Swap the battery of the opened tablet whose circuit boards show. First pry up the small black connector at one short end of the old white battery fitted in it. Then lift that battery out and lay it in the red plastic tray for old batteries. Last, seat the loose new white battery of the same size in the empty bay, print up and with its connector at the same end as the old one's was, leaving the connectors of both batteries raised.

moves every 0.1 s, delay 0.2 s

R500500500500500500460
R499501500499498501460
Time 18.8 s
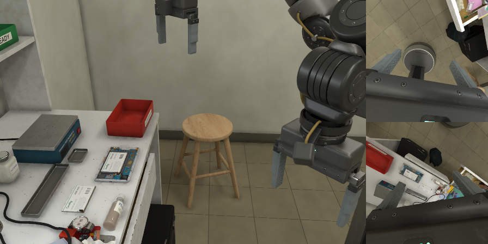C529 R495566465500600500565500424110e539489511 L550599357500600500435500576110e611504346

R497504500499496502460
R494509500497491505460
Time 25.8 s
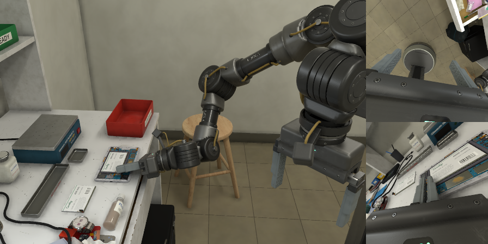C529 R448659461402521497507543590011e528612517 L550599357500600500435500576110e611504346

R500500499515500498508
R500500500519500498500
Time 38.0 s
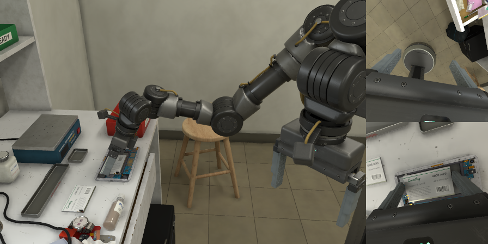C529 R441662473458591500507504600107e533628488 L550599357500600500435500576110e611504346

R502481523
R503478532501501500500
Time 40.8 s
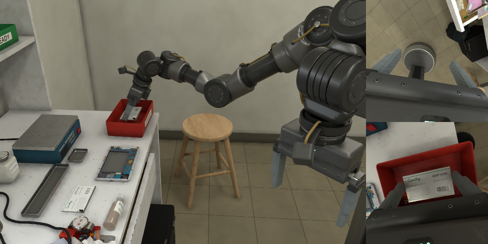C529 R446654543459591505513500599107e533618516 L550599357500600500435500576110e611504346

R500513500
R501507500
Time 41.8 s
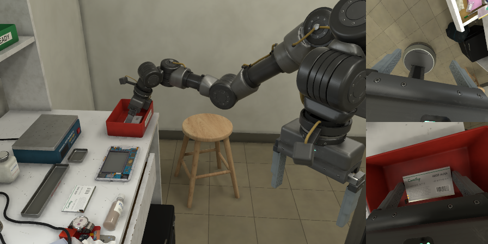C529 R446663542458591505513500599110e537620519 L550599357500600500435500576110e611504346

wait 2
R500498500
R500495500
R501488500
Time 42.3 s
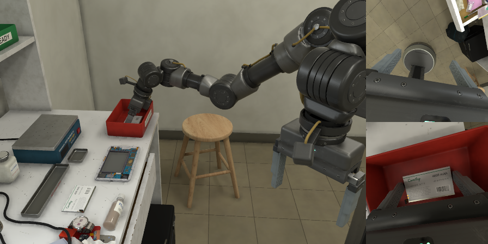C529 R446663542458591505513500599110e537621519 L550599357500600500435500576110e611504346

R501480500e493498492
R500471499
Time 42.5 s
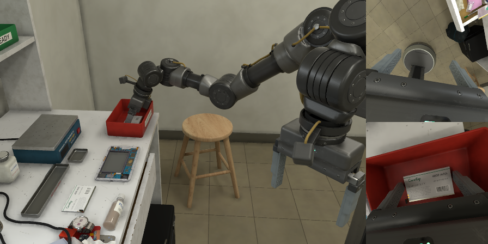C529 R446661542458591505513500599110e537620519 L550599357500600500435500576110e611504346

R500465498
R499465493
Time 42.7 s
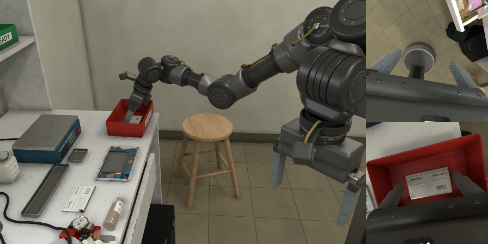C529 R446657542458591505513500599110e535620518 L550599357500600500435500576110e611504346

R497471485500500501500
R495481472500499502500
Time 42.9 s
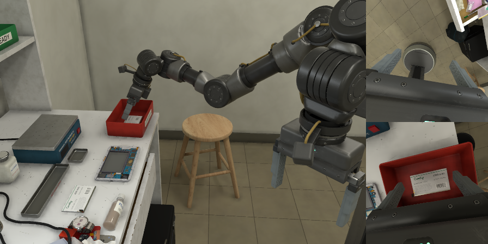C529 R446649542458591505513500599110e532618515 L550599357500600500435500576110e611504346

R493491461501499503500
R492498453501500503500
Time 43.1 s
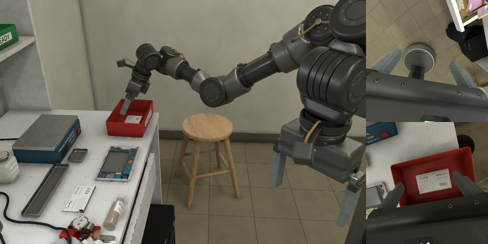C529 R445644538457590505513500599110e528616511 L550599357500600500435500576110e611504346

R491501450500500504500
R491502449500499504500
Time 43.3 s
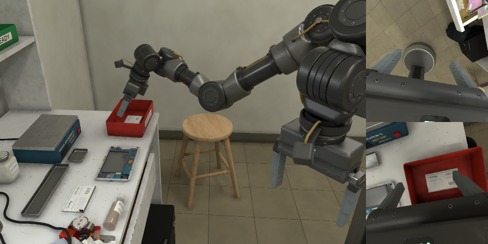C529 R444643530455589506512500599110e527618505 L550599357500600500435500576110e611504346

R491502450500499504500
R492502450500499504500
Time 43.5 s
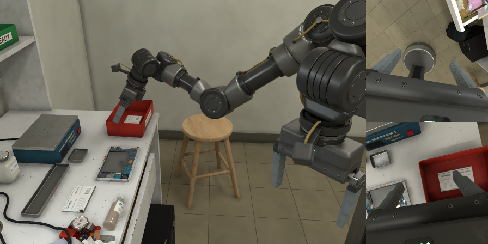C529 R442643519452588506512500599110e528621499 L550599357500600500435500576110e611504346

R492503449499499504500
R491504449499499505500e509510493
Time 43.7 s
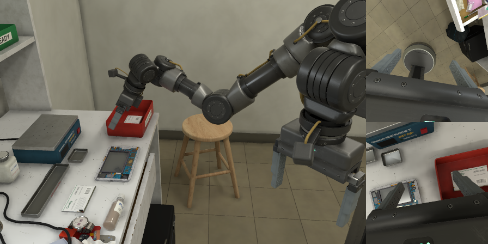C529 R440643509450586506512500599110e529623496 L550599357500600500435500576110e611504346

R491506449500499505500
R491509449500499504500
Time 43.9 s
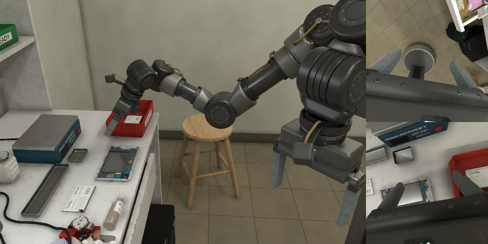C529 R438644498448585505511501599110e530625493 L550599357500600500435500576110e611504346

R491509450500499504500
R491510450500499504500
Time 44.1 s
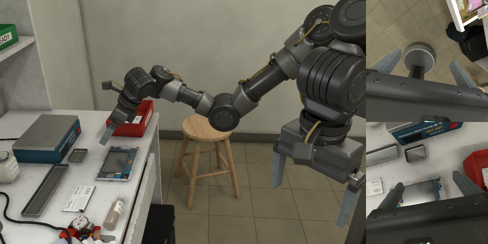C529 R436645488445583505510500599110e532627493 L550599357500600500435500576110e611504346

R492509450500499505500
R491509451499499505500
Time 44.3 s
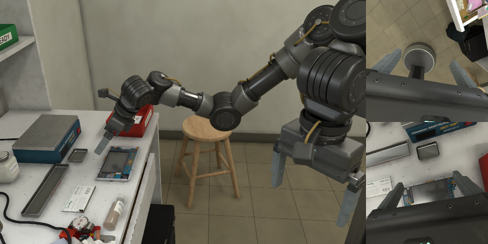C529 R435647477443582505510501599110e532627494 L550599357500600500435500576110e611504346

R491510450499499504500
R491509451500499504500
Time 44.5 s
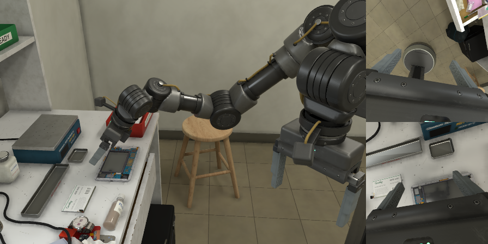C529 R433649467440580505510501600110e531626494 L550599357500600500435500576110e611504346

R491508450500499504500
R492508453500499504500e489491480
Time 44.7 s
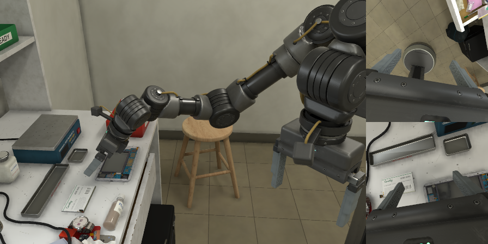C529 R431652457438579504509501600110e529624493 L550599357500600500435500576110e611504346

R492507458500499504500e491492478
R494505469500499503500
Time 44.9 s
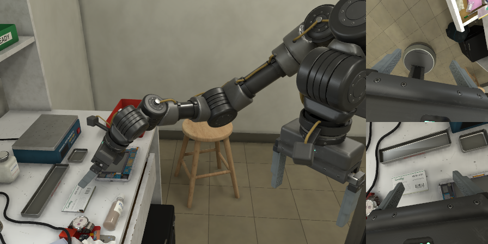C529 R429653446436577504508501600110e526621490 L550599357500600500435500576110e611504346

R496502480500500502500
R498501491
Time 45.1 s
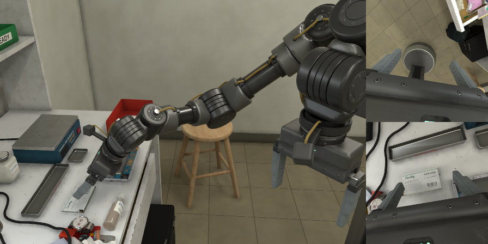C529 R428655438434575504508501600110e524620485 L550599357500600500435500576110e611504346

hold
hold
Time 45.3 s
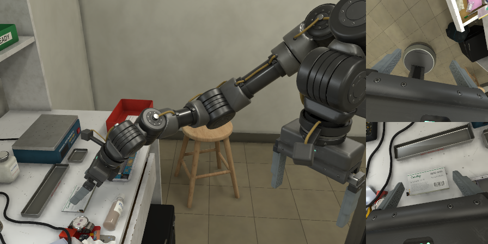C529 R427656435434575504508501600110e523618482 L550599357500600500435500576110e611504346

hold
R499501500
R498503501499500500500
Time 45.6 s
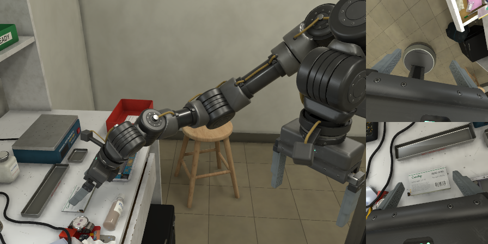C529 R427656435433575504508501600110e523618482 L550599357500600500435500576110e611504346

R495506501
R493509502498500501500
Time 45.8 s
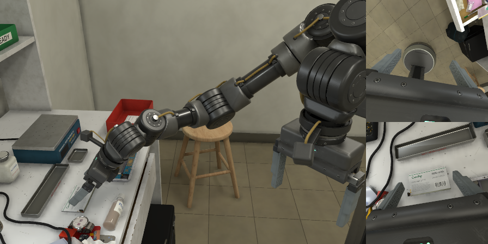C529 R427656434433575504508502600110e523618482 L550599357500600500435500576110e611504346

R493510501
R494509501
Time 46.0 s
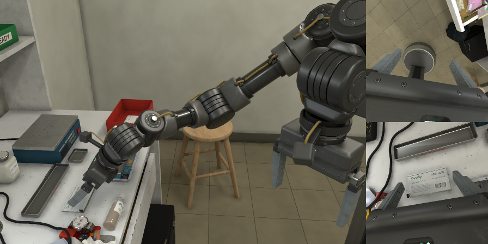C529 R426658435433575503508503600110e523618481 L550599357500600500435500576110e611504346

R497507500
R499506499
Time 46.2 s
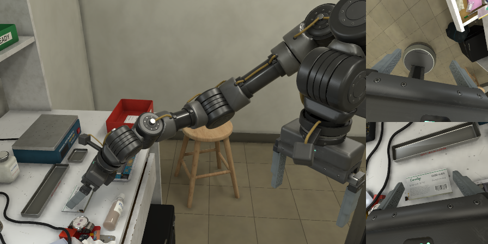C529 R424660435433574503508504600110e523618481 L550599357500600500435500576110e611504346

R500504499
R500502499
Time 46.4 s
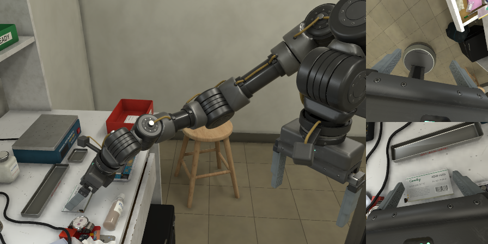C529 R424661435433574503508504600110e522617480 L550599357500600500435500576110e611504346

R500501498
R500501498
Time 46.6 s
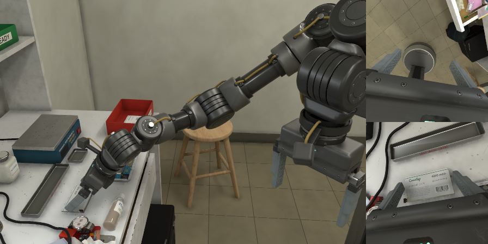C529 R423662435433574503508504600110e522617480 L550599357500600500435500576110e611504346

R500501498501500500500
R500501499503500499500
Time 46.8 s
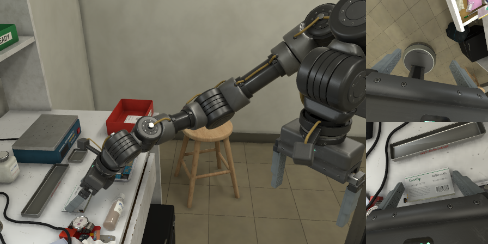C529 R423662434433574502508504600110e522617480 L550599357500600500435500576110e611504346

R500501500503500499500
R500501500502500500500
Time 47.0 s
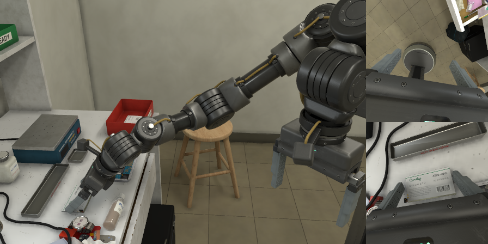C529 R423663434433574503508503600110e522617479 L550599357500600500435500576110e611504346

R501502501
hold
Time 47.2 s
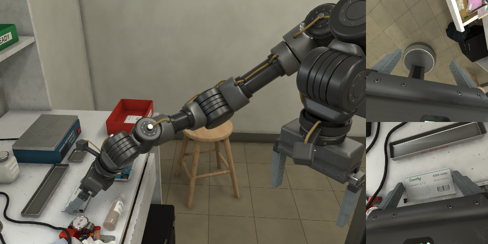C529 R423663434433575505508501600110e521616478 L550599357500600500435500576110e611504346

hold
R500500500500500500496
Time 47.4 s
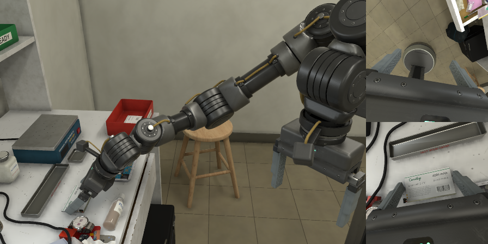C529 R423663434433574505508500600110e521616478 L550599357500600500435500576110e611504346

hold
hold
R500500500500500500496
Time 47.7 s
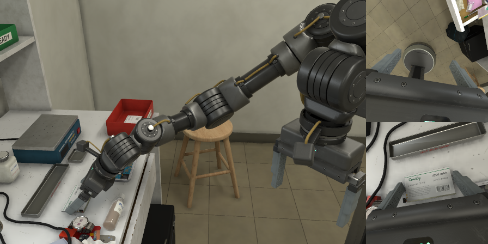C529 R423663434433574505508500600109e521616479 L550599357500600500435500576110e611504346

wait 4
R500498500
R501496501
R503492504
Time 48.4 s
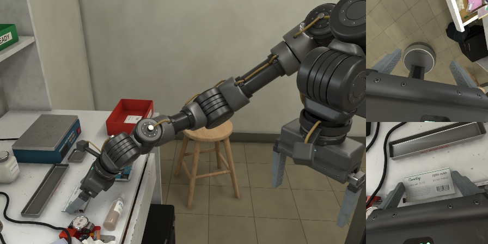C529 R423663434433574505508500600107e521616479 L550599357500600500435500576110e611504346

R506491509
R512491519
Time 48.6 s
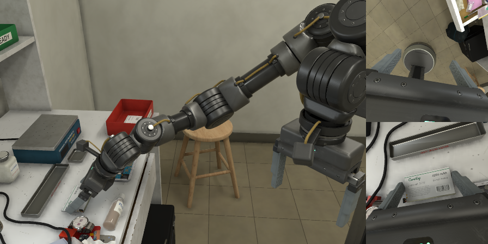C529 R423662434433574505508500600107e521616479 L550599357500600500435500576110e611504346

R519492530
R523493538
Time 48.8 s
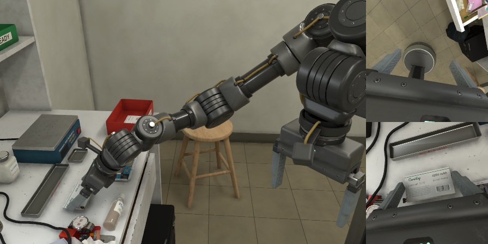C529 R425661436433574505508500600107e522617481 L550599357500600500435500576110e611504346

R525494541e525520536
R526495542
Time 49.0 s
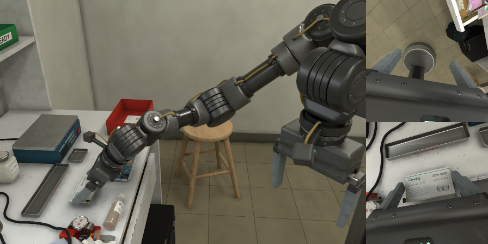C529 R428659441433574505508500600107e525620488 L550599357500600500435500576110e611504346

R526496542
R523497542
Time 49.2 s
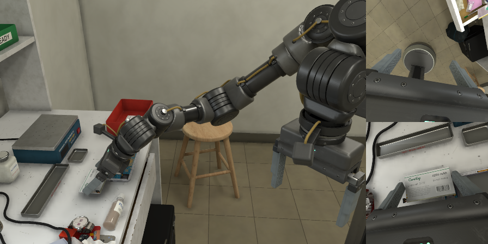C529 R433658450433574505508500600107e530624495 L550599357500600500435500576110e611504346

R519499539500499499500
R513502535
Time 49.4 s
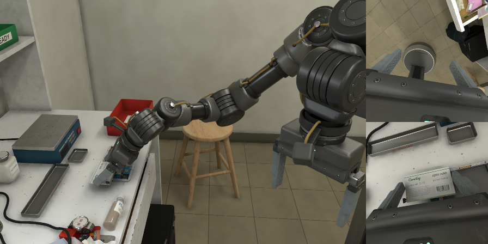C529 R439657458433574505507500600107e535627502 L550599357500600500435500576110e611504346

R509504530500500500500
R505504521
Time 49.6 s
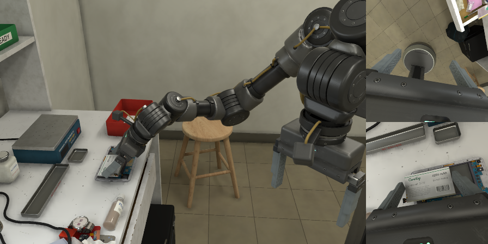C529 R443657466433574504507500600107e540630506 L550599357500600500435500576110e611504346

R503503513
R501501506
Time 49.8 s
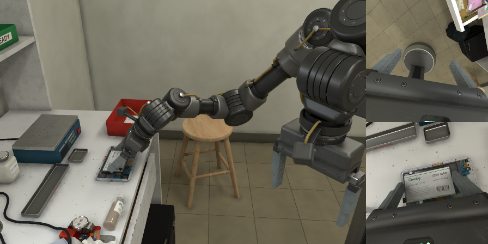C529 R445657473433574504507500600107e544631510 L550599357500600500435500576110e611504346

R501500502
hold
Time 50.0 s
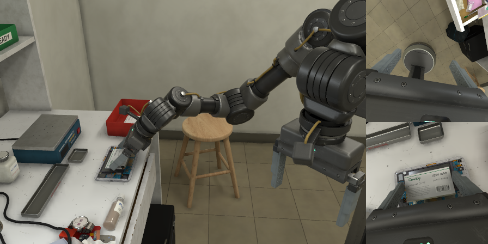C529 R445658476433574504507500600107e545631512 L550599357500600500435500576110e611504346

hold
R499500500500500499500
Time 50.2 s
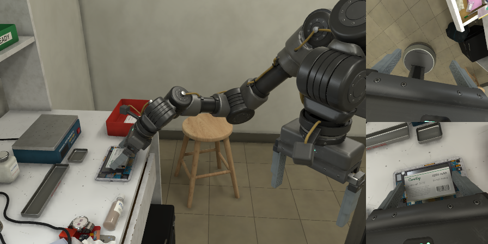C529 R445658476433574504507500600107e545631512 L550599357500600500435500576110e611504346

R498501500
R497502500499500498500
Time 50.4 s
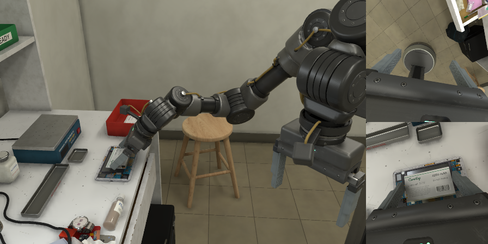C529 R445658476433574504507500600107e545631512 L550599357500600500435500576110e611504346

R496502500499500497500e497502489
R496503500499500497500e496502487
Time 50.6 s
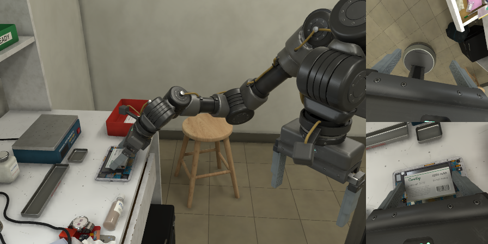C529 R445659477434575504507500600107e545631511 L550599357500600500435500576110e611504346

R496503500499500497500
R496503500499501497500
